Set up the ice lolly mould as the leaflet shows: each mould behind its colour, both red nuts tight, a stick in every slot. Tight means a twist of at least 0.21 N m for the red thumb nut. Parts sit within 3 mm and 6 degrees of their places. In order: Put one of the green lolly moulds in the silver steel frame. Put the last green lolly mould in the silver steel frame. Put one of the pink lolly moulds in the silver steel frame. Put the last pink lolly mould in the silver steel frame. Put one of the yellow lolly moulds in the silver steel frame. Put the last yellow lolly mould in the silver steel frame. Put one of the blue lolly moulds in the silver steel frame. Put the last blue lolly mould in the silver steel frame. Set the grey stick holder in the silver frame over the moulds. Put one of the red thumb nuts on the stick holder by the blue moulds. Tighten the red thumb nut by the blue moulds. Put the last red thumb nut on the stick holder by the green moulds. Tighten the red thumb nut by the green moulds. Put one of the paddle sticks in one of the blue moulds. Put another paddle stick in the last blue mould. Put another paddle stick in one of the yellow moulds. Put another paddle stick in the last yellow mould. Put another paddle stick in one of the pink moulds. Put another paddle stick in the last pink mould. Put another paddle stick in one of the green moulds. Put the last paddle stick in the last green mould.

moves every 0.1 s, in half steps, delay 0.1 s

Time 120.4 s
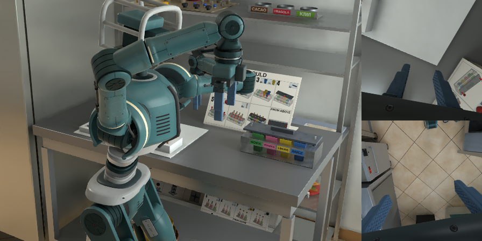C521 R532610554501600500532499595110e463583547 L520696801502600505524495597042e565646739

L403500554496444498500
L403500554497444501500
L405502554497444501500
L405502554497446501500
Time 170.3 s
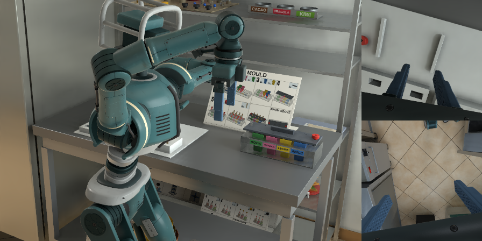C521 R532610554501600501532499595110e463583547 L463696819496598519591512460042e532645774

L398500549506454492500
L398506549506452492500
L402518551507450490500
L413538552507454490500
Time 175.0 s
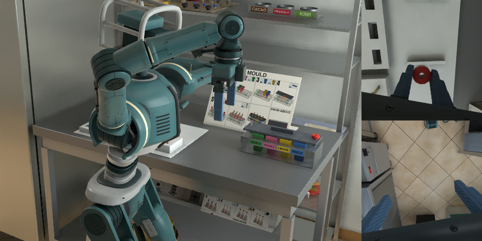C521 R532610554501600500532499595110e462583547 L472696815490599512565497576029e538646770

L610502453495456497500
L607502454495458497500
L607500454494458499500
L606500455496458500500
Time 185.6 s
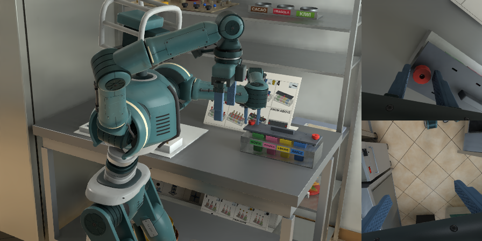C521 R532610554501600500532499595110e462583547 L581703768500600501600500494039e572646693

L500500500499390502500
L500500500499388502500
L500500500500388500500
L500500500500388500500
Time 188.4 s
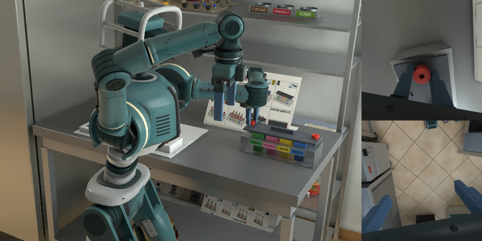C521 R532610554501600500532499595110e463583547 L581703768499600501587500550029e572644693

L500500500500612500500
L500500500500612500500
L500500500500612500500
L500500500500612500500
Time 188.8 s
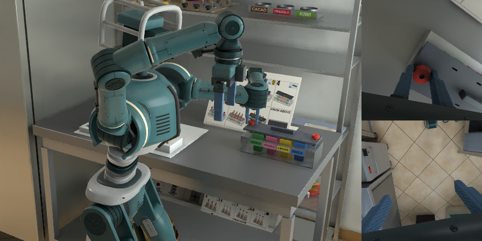C521 R532610554501600500532499595110e462583547 L581703768499600501596501472029e572646693

L500500500500612500500
L500500500500612500500
L500500500500610500500
L500500500500610500500
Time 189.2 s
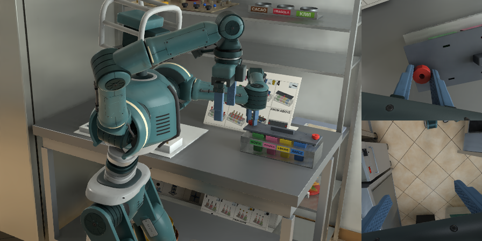C521 R532610554501600500532499595110e462583547 L581703768499600501537501407029e572647693

L500500500500612500500
L500500500500612500500
L500500500500612500500
L500500500500610500500
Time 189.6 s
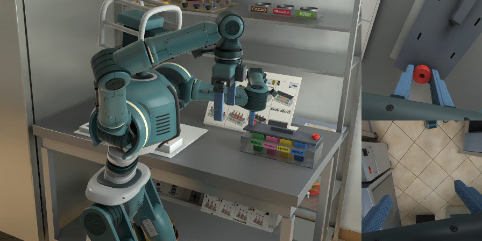C521 R532610554501600500532499595110e462583547 L581703768499600501468501405029e572648693

L500500500500608500500
L500500500500588500500
L500500500500566500514
L500500500500536500510
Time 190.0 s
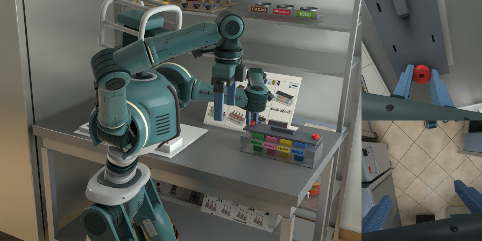C521 R532610554501600500532499595110e462582547 L581703768499600501413500451029e572649693

hold
hold
L500500500500492500500
L500500500500456500500
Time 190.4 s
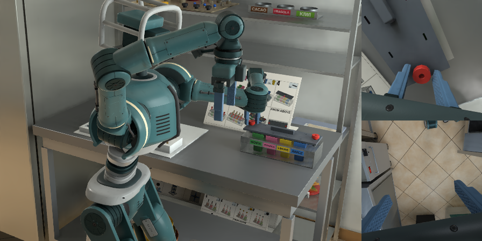C521 R532610554501600500532499595110e462583547 L581703768499600501406500465039e572650693

L500500500500414500500
L500500500500392500500
L499500502500388500500
L499500502500388500500
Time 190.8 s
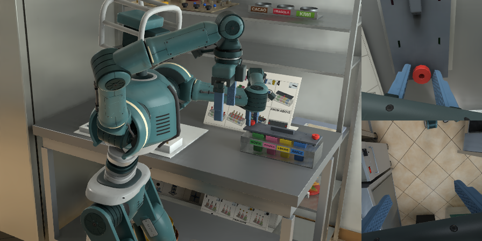C521 R532610554501600500532499595110e462583547 L581703768499600501435500424039e572648693

L500500500500388500500
L501500498500388500500e500500500
L501500498500390500500
L500500500500390500500
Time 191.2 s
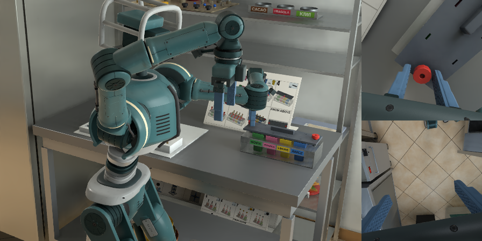C521 R532610554501600500532499595110e462583547 L581703768499600501510501400039e572647693

L500500500500388500500
L500500500500388500500
L500500500500388500500
L500500500500388500500
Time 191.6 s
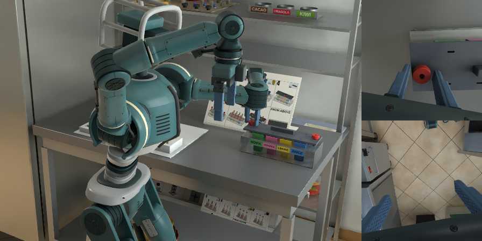C521 R532610554501600500532499595110e462583547 L581703768499600501578501438039e572646693

L499500502500388500500
L500500500500388500500
L500500500500390500500
L500500500500390500500
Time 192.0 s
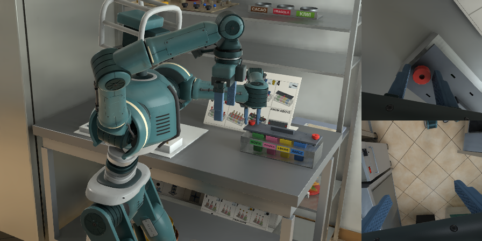C521 R532610554501600500532499595110e462583547 L581703768500600501599500514039e572645694

L500500500499388502500
L500500500499388502500
L500500500500388500500
L500500500500388500500
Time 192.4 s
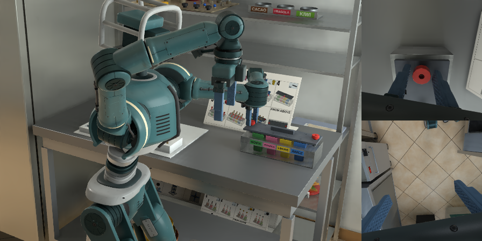C521 R532610554501600500532499595110e462583547 L581703768499600501559500581039e572644694

L500500500500390500500
L500500500500388500500
L500500500500388500500
L500500500500388500500
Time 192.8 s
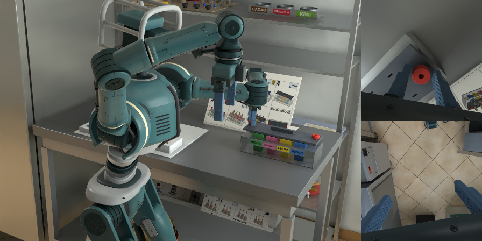C521 R532610554501600500532499595110e462583547 L581703768499600501482499598039e572643694

L500500500500392500500
L500500500500410500500
L500500500500436500484
L500500500500468500500
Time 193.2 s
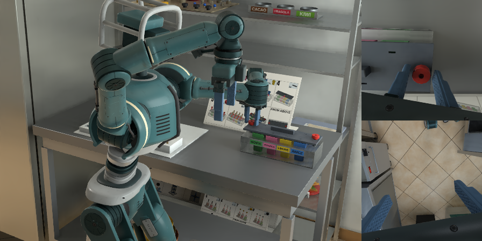C521 R532610554501600500532499595110e462583547 L581703768499600501420499560039e572643694

L500500500500492500500
L500500500
hold
hold
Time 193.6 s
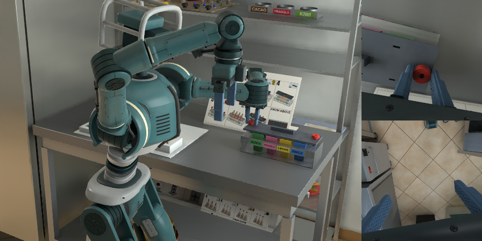C521 R532610554501600500532499595110e462583547 L581703768499600501413499549029e572643693

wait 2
L500500500500546500500e500506500
L500500500500590500500
L500500500500608500500
L500500500500610500500
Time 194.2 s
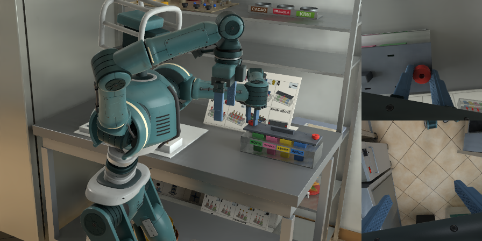C521 R532610554501600500532499595110e463583547 L582703768499600501439499579029e572644693

L500500500500612500500
L500500500500612500500
L500500500500610500500
L499500502500610500500
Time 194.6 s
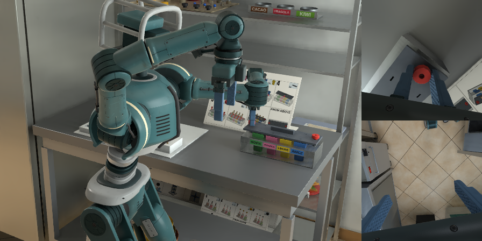C521 R532610554501600500532499595110e463583547 L582703768499600501515499599029e572644693

L499500502500612500500e499510497
L499500502500612500500
L499500502500610500500
L499500502500610500500
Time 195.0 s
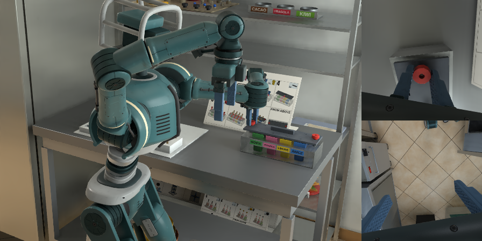C521 R532611554501600500532499595110e462582547 L581703768499600501587500550029e572645693

L499500502500610500500
L499500502500612500500
L499500502500612500500
L499500502500612500500
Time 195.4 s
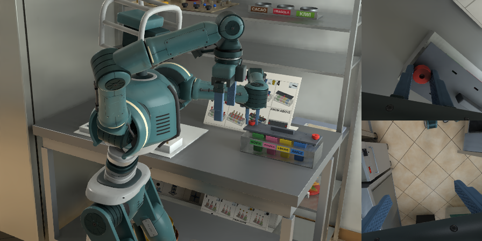C521 R532610554501600500532499595110e462582547 L581703768499600500596501472029e572646693

L499500502500610500500
L501500503501610498500
L502500501501612498500
L502500501501612498500
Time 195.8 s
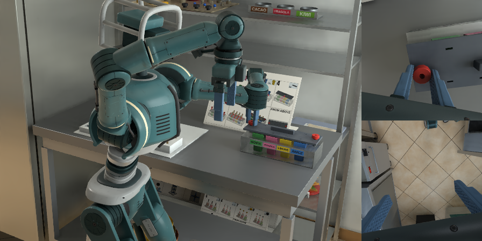C521 R532610554501600500532499595110e462582547 L581703768499600501556501417029e572647693

L502500501500612500500
L502500501500612500500
L502500501500610500500
L500500500500610500500
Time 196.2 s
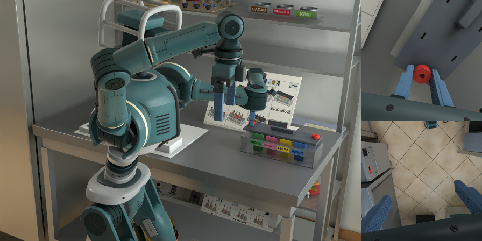C521 R532610554501600500532499595110e462582547 L581703768499600501479501402029e572648693

L500500500500612500500
L500500500500608500500
L500500500500590500500
L500500500498564499514
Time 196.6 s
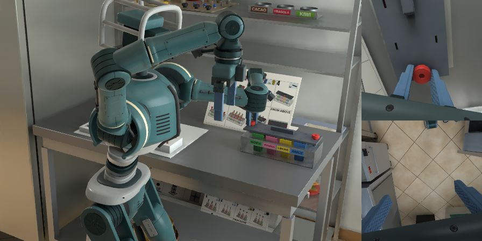C521 R532610554501600500532499595110e462582547 L581703768499600501413500451029e572649693

L500500500498536499510
hold
hold
L500500500500492500500
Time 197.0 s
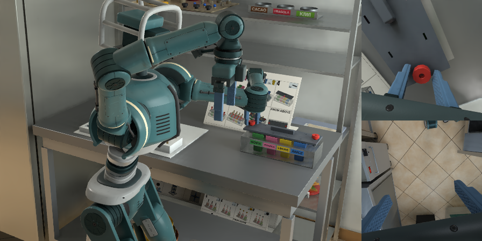C521 R532610554501600500532499595110e462582547 L581703768499600500406500465039e572650694

L500500500500454500500
L500500500500414500500
L500500500500392500500
L500500500500388500500e500502500
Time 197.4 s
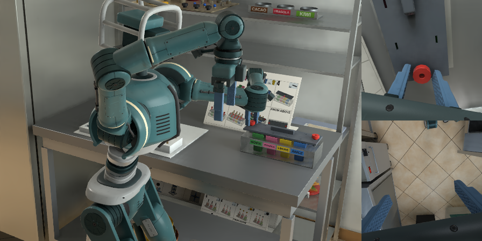C521 R532610554501600500532499595110e462582547 L581703768500600500428500431039e572649694

L500500500500388500500
L500500500499390502500
L500500500500388500500
L500500500500388500500
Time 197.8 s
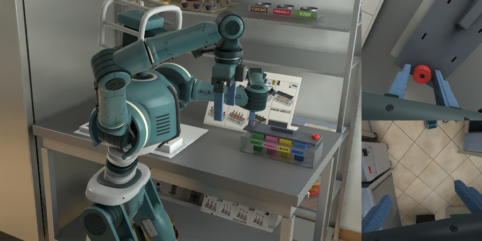C521 R532610554501600500532499595110e462583547 L581703768500600500500500400039e572648694

L500500500500390500500
L500500500499390502500
L500500500499388502500
L500500500500388500500
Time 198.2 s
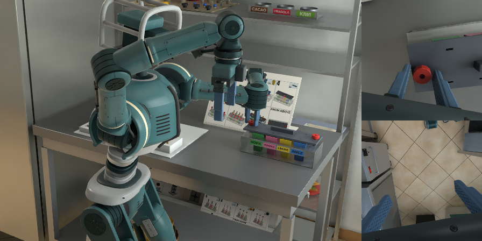C521 R532610554501600500532499595110e462583547 L581704768499600500572501430039e572647694

L500500500500388500500
L500500500500388500500
L500500500500388500500
L500500500499388502500
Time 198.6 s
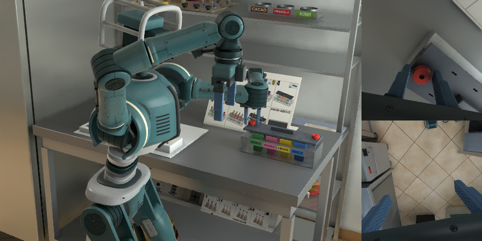C521 R532610554501600500532499595110e462583547 L581703768500600501600500504039e572645694

L500500500499388502500
L500500500500390500500
L500500500500390500500
L500500500500388500500
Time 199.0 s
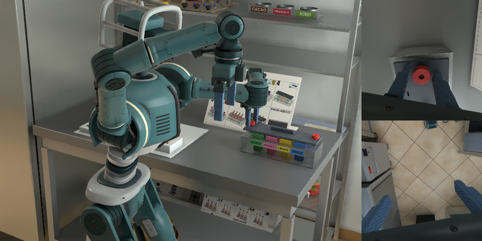C521 R532610554501600500532499595110e462583547 L581704768500600501567500575039e572644694

L500500500500388500500
L500500500500388500500
L500500500499388502500
L500500500499388502500
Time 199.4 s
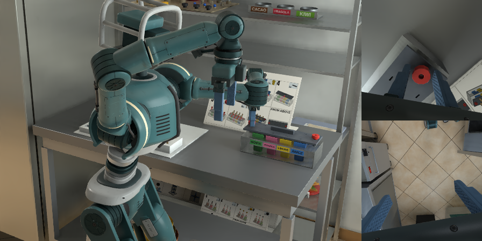C521 R532610554501600500532499595110e462583547 L581703768500600501492499600039e572644693

L500500500500390500500
L500500500500392500500
L501500498500410500500
L500500500500436500484
